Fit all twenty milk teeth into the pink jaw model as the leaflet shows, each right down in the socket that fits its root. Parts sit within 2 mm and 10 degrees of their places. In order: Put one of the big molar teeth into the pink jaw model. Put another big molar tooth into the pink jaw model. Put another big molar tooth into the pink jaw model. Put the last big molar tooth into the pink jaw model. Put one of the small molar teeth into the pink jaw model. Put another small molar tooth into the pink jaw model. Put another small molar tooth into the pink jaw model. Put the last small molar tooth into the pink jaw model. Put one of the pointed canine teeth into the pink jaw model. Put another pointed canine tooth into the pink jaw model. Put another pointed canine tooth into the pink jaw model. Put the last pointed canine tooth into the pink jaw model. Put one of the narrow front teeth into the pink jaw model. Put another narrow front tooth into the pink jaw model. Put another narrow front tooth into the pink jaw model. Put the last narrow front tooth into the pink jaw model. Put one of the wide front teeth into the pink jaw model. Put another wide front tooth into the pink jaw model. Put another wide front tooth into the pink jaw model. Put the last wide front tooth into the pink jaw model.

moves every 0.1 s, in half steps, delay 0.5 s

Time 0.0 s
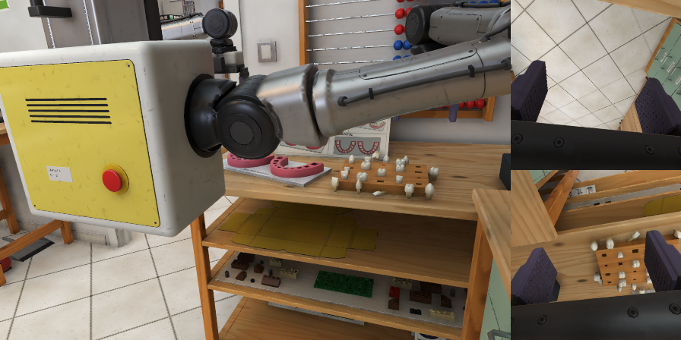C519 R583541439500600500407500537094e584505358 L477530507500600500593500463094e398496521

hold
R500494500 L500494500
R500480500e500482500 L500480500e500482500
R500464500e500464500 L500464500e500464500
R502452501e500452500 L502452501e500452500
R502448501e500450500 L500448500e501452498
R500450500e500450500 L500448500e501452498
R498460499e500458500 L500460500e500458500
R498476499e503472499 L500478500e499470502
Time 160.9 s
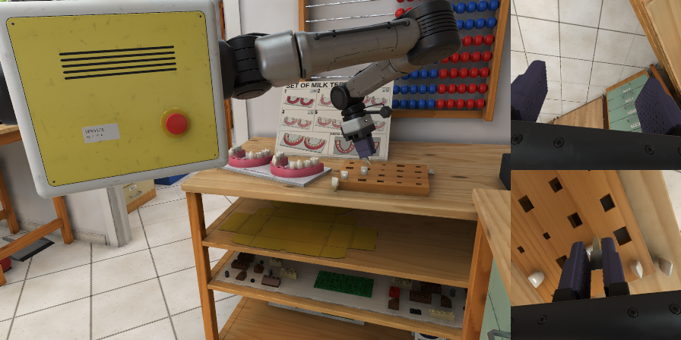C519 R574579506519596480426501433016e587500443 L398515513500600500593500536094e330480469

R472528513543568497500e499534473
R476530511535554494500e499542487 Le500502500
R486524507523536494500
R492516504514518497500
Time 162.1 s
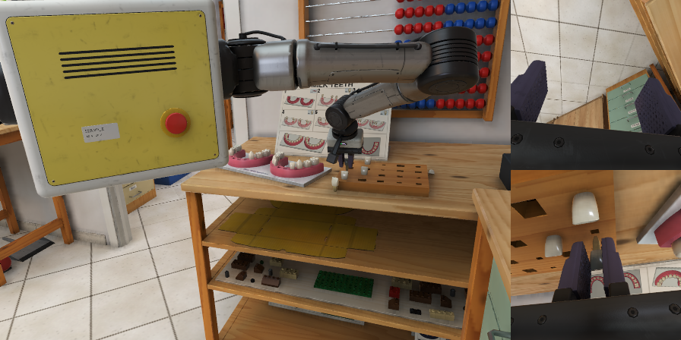C519 R562587513515591538407500537016e586512427 L398515512500600500593500536094e330480469

R500522500
R500516500
R500508500
hold
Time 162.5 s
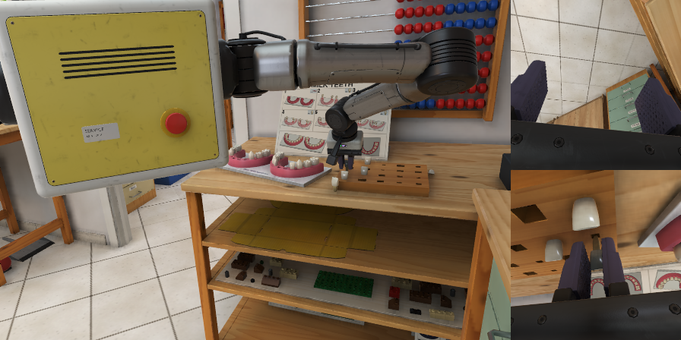C519 R562589512516591537407500537016e586512429 L398515512500600500593500536094e330480469

hold
hold
R500500500500500500510
hold
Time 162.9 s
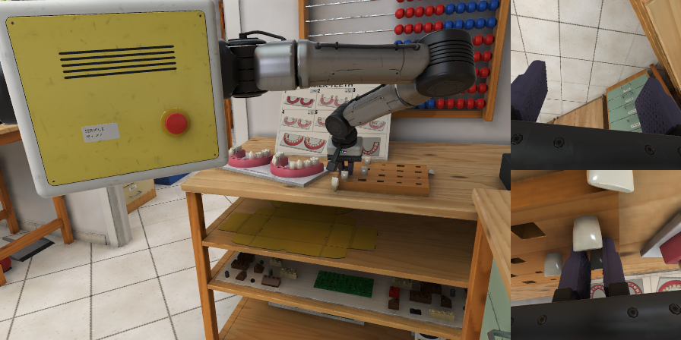C519 R562593512515591537407500537016e586513430 L398515512500600500593500536094e330480469

hold
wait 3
R500488500
R500468500
R500460500497494501500
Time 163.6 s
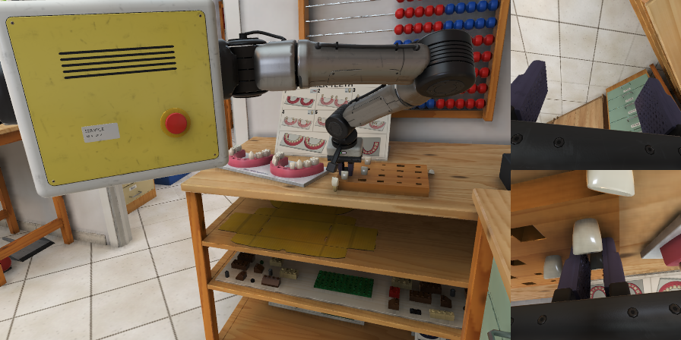C519 R562593512515591537407500537025e586513430 L398515512500600500593500536094e330480469

R500466500496482502500e499482487
R498480503491462503500e500474500 Le500500500
R498492506483438503500e502464518 Le500500500
R496498509478418500500e502462537
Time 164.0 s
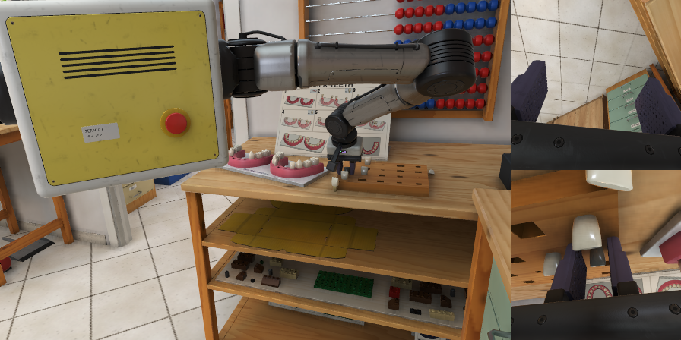C519 R562590513515591537407500537026e586512429 L398515512500600500593500536094e330480469

R496498509476406496500e502470544
R494500508476402493500e501480553
R494504508476400489500e499494559
R494508508478400486500e498500561
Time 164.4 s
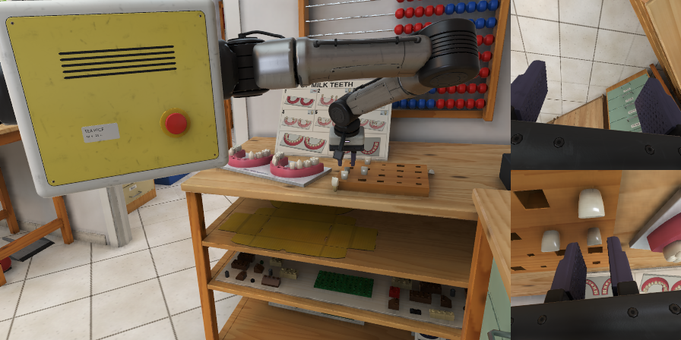C519 R561586513504594533401500512026e586506429 L398515512500600500593500536094e330480469

R494514508482406483500e498506554
R496518507487422484500
R499516504492446487500
R499508502496468492500
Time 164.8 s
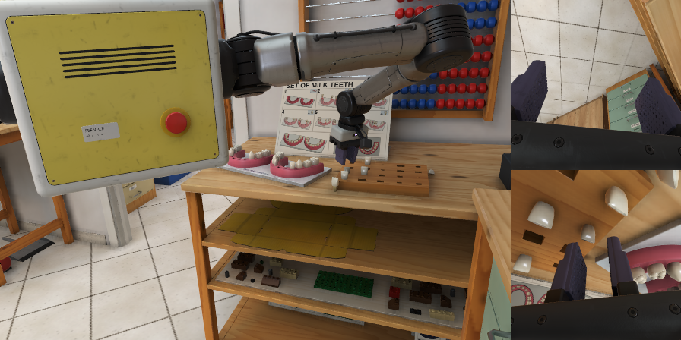C519 R561586515492599514416501446026e587502440 L398515512500600500593500536094e330480469

hold
R500502500
hold
hold
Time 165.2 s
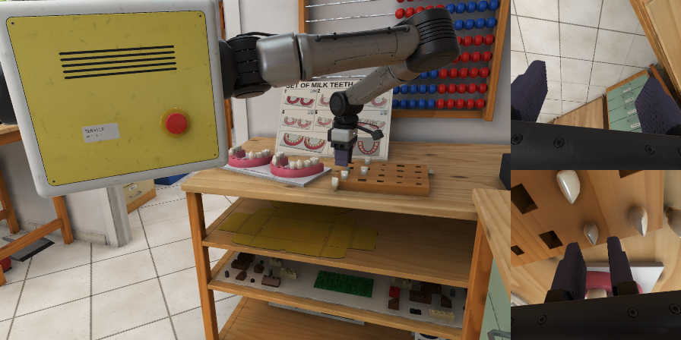C519 R560589516498600501457500410026e586503450 L398515512500600500593500536094e330480469

R500508500500492500500
R500518500502486501500
R500524500502488501500
R501522498
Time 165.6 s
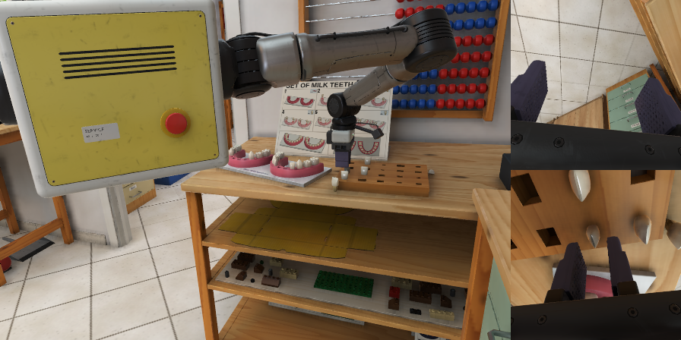C519 R560589516500600500463500407026e586503450 L398515512500600500593500536094e330480469

R501516498
R500508500
R500504500
hold
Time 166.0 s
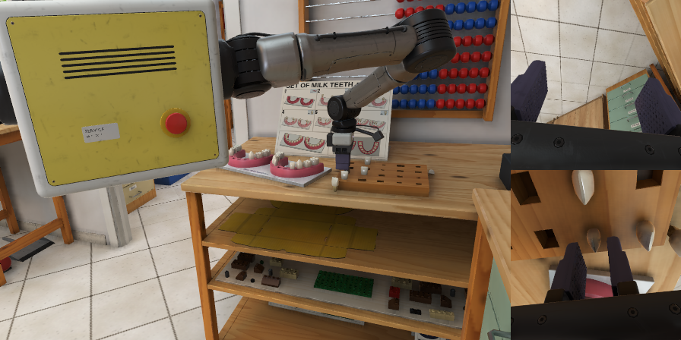C519 R560592516499600501469500405026e586503452 L398515512500600500593500536094e330480469

hold
R500500500500500500482
hold
hold
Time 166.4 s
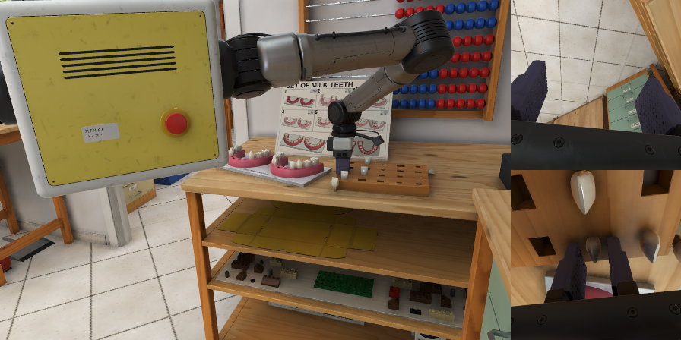C519 R560595516499600501469500405026e586503453 L398515512500600500593500536094e330480469

hold
hold
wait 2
R500500500500500500495
hold
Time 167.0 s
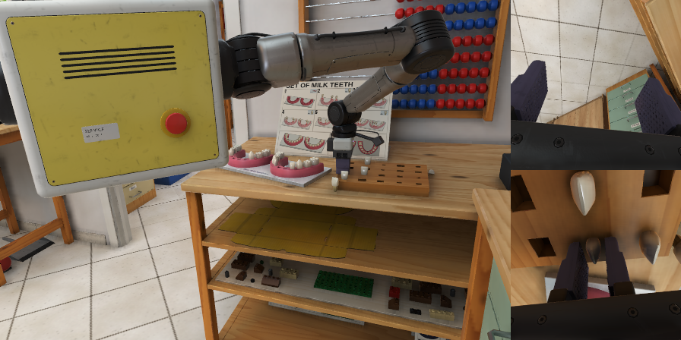C519 R560595516499600501469500405013e586503453 L398515512500600500593500536094e330480469

hold
R500478500
R500452500
R496422502e503488466
R488404507e503494466
R463406519500496500500e500500493
R436422532500494500500e497508527
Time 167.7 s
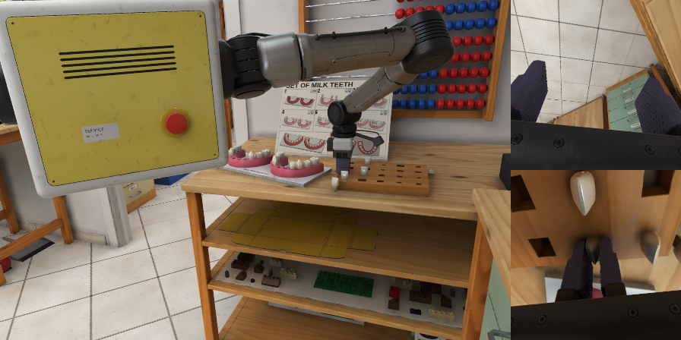C519 R560594516499600501469500405012e586503452 L398515512500600500593500536094e330480469

R403454549498490499500
R380480562500490500500
R366498569500488500500
R364500568500488500500
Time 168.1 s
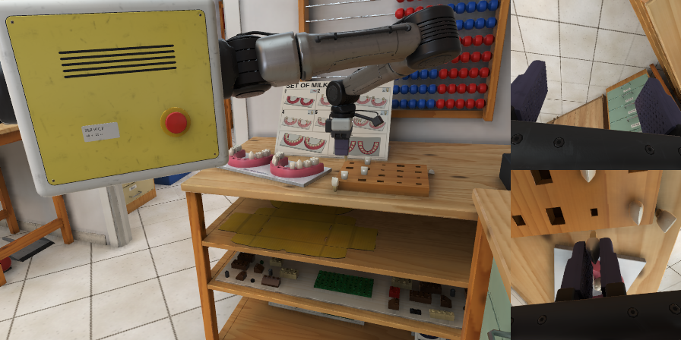C519 R557576518499600501470501405012e586501447 L398515512500600500593500536094e330480469

R365500567499488502500
R367500568502488501500e433532631
R367502568502488501500e419526626
R368506566500488500500
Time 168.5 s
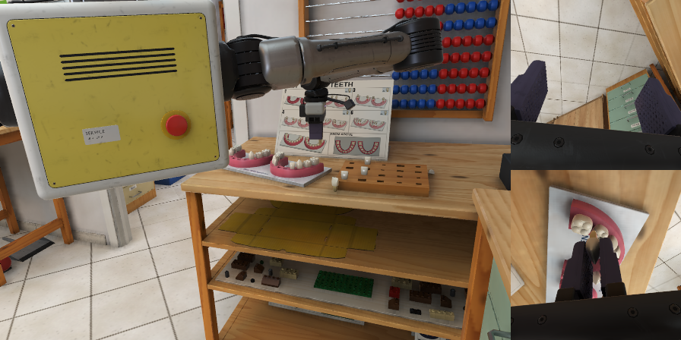C519 R534569530500600501477501403012e583506466 L398515512500600500593500536094e330481469

R375522562500490500500
R389534556502490501500
R419546540
R450552525500496500500
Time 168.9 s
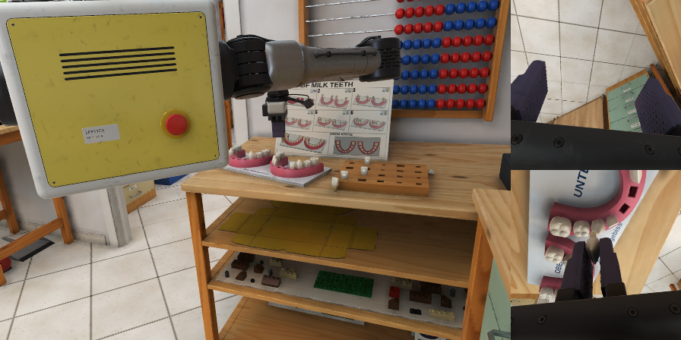C519 R506569544500600501485500401012e570513494 L398515512500600500593500536094e330480469

R479544510500498500500
R495528504
R502514501
hold
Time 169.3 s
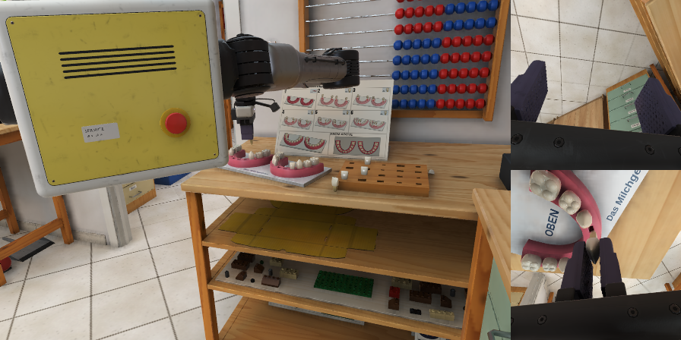C519 R483576556499600500492500400012e552520512 L398515513500600500593500536094e330480469

hold
hold
hold
hold
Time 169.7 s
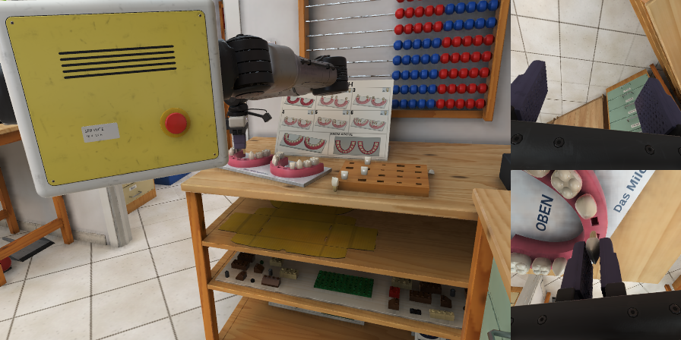C519 R481582557500600500493500400012e549523514 L398515512500600500593500536094e330480469

R502498501
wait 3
R501510498
R501522498
R499528497
